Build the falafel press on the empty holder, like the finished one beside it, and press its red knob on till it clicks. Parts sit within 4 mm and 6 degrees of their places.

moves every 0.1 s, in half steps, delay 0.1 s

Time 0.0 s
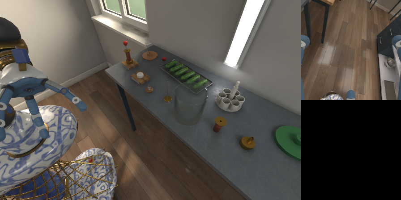C549 R438563291546553429415505448142t500418647i571541647m429541647e345537384

hold
B503500500
B509498500
B519497500
B528495500
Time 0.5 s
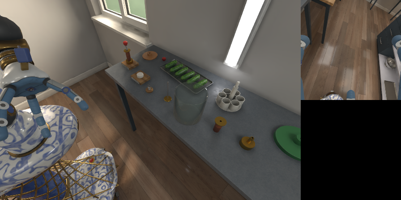C549 R440563291547553429415505448142t500418647i571541647m429541647e346537384

B536494500
B541493500
B545493499
B547492499
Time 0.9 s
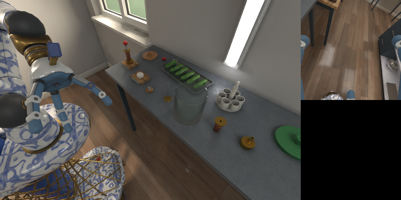C549 R455563294546553429415505448142t500418647i571541647m429541647e360537387

B547492500
B544493500
B539494500
B532495500
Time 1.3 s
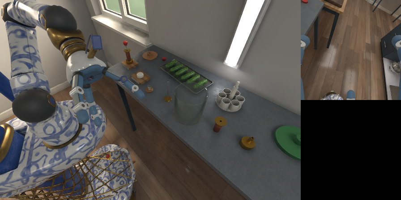C549 R474563298546553429415504448142t500418647i571541647m429541647e379537391

B524496500
B515497500
hold
hold
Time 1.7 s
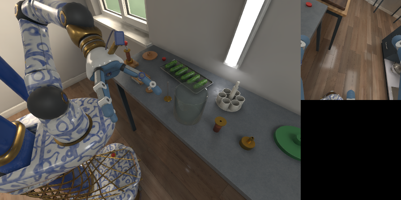C549 R483563300546553429415504448142t500418647i571541647m429541647e390537393

hold
hold
hold
hold
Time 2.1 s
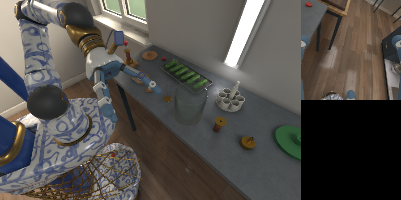C549 R483563300546553429415505448142t500418647i571541647m429541647e390537393

hold
Re506508507
Re514516514
Rt500502500i498499500m502499500e518520518
R508500508501494503500t500508500i493496500m507496500
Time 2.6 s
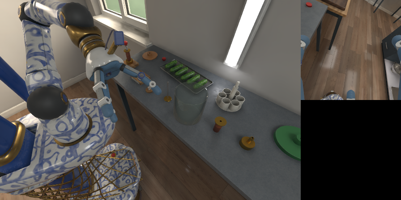C549 R483563300546553429415505448142t500418647i571541647m429541647e391539395

R519498517502486505500t500512500i490494500m510494500
R530498527506476507500t500511500i491495500m509495500
R539498538507470509500t500508500i491495500m509495500
R541498547506466511500t500506500i491495500m509495500
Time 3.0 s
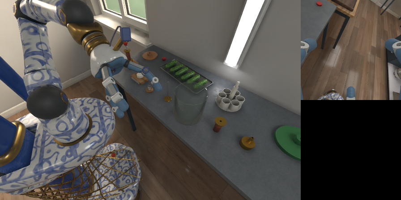C549 R488563305552557437422503438123t500431647i560535647m440535647e390536393

R541500552504464510500t500505500i491495500m509495500
R539498553504464510500t500505500i491495500m509495500
R538498555506464511500t500507500i491495500m509495500
R537500558506464511500t500507500i491495500m509495500
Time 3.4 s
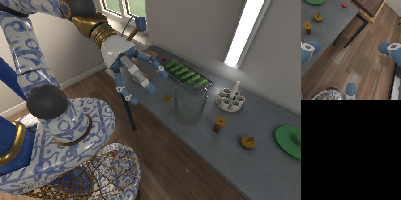C549 R496563316561563453439499421103t500437647i550529647m450529647e385526383

R533502561505464513500t500508500i490494500m510494500
R531506562504464512500t500508500i490494500m510494500
R528508563504464512500t500508500i490494500m510494500
R525512564504464512500t500508500i490494500m510494500e513468453
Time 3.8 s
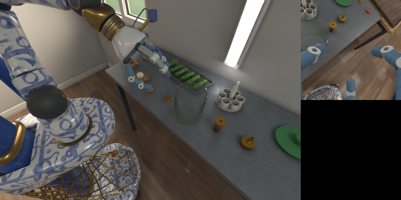C549 R503564329565570471461497408079t500447647i539522647m461522647e385517371

R524516564503464514500t500508500i489494500m511494500e519472460
R521520565503464514500t500512500i489494500m511494500e522472457
R518524566503464514500t500512499i489493499m511493499
R516530565503466514500t500513499i490494499m510494499
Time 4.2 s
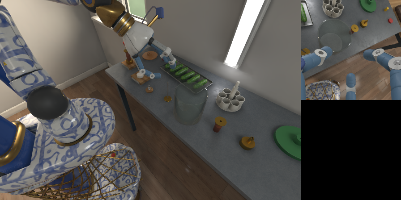C549 R508568343562577488486496401053t500458647i527516647m473516647e388511363

R514534566503466514500t500513500i495497500m505497500
R510540565503464514500t500512500i496498500m504498500
R506544563500464515500i499500500m501500500
R506552563499466517500t500509497i486492494m514492494
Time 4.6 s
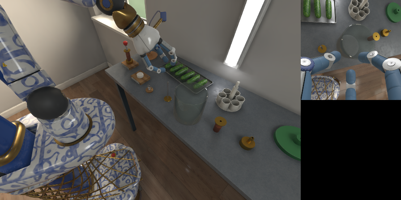C549 R510576357555584503511497401032t500474647i520511647m480511647e395505353

R505558562499466517500t500501500i499500500m501500500
R503560555500468515500t500507497i492495496m508495496e569486457
R502556548499472513500t500519491i481489487m519489487e564494475
R500550541500476511500t500500501i505502502m495502502e549502501
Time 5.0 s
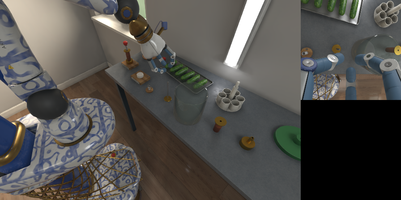C549 R510588370543589514534498406017t500480645i513507644m487507644e409501344

R500540532501482509500e535506521
R499528519501488507500
R499514508
hold
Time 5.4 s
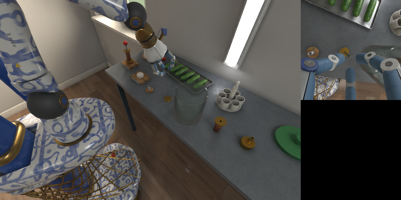C549 R510595376536592518545500411024t500479646i518509646m482509646e417502346

R498500499500500500500
Ri500501500m500501500
R501500498
R504508495
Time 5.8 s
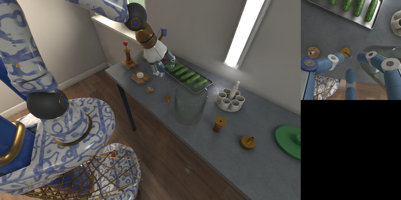C549 R510596376535592518545500411027t500478646i519510647m481510647e417502346

R509524489500502500500
R511542489500504500500
R509558495
R504566500
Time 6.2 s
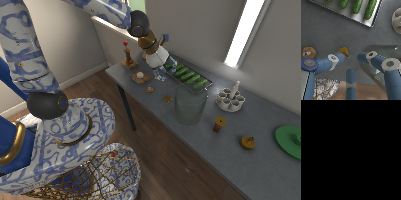C549 R511602374536592517544500410027t500478646i519511647m481511647e419503349

R502566501
R502558501t500501499i498499499m502499499
R502544501500500500500t500505498i494496497m506496497
R500526500t500501500i499499500m501499500
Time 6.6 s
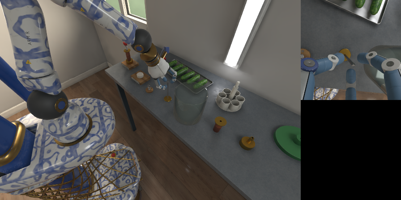C549 R512615375536592517543500410025t500479646i518510646m482510646e426506356

R498510499t500504499i495497498m505497498
Rt500506498i492495496m508495496
Rt500500501i501501501m499501501
Rt500500501i500500501m500500501
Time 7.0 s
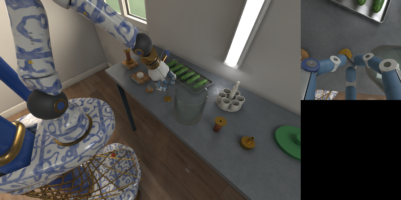C549 R512617375536592517544500410011t500485644i511506643m489506643e428507357

Rt500497502i504503503m495503503
Rt500503501i499499502m501499502
Ri498499501m502499501
Rt500504500i497498500
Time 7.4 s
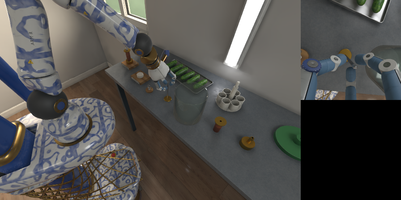C549 R512617375536592517544500410016t500484646i514508647m486508646e428507357

Rt500505500i495497500m505498500
Rt500501500i499500500m501500500
Rt500504498i495497497m505497497
Rt500507496i490494494m510494494
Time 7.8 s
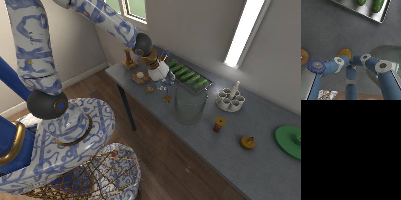C549 R512617375536592517544500410009t500488647i511506647m489506647e427507357

Rt500510495i486492492m513492492
Ri489494494
R500498500m510494494
R500486500
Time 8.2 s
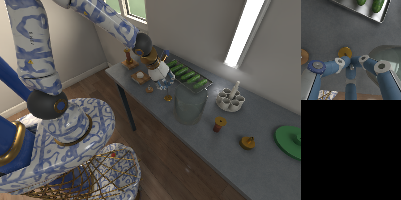C549 R512617375536592517544500410001t500491645i507504645m492504644e428507357

R500472500t500508496
R500460500
R500458500
R500470500
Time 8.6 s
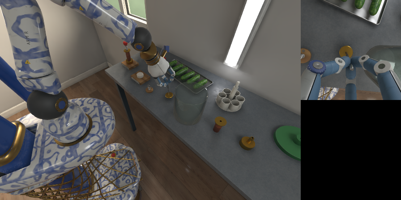C549 R512611375536592517544500410001t500491645i507504645m492504645e425506356

hold
hold
hold
R492488514499496502500
